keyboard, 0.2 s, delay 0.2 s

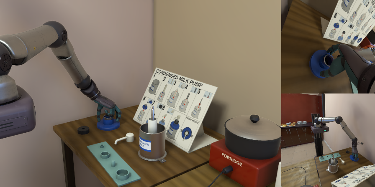R -165 607 1370, 0 100 0, 100 0 7, 76, tips 15 1 125, 24 92 126, 6 93 125, -10 40 66, -22 39 60. Base. Camera 644, 0 33 95, 100 0 0

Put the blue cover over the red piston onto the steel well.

> x27 thumb 0 4 0 index 0 -5 0 middle 0 -5 0
